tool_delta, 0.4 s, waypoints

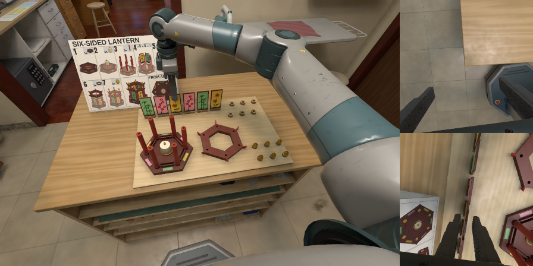R -104 456 579, 0 100 0, 17 0 -99, 24. L -515 349 158, 0 100 0, 97 0 25, 128. Base. Head -14 50. Camera 577, 0 77 64, 100 0 0

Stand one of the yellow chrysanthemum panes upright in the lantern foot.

R500500521 L500500500500500500500 B500500500
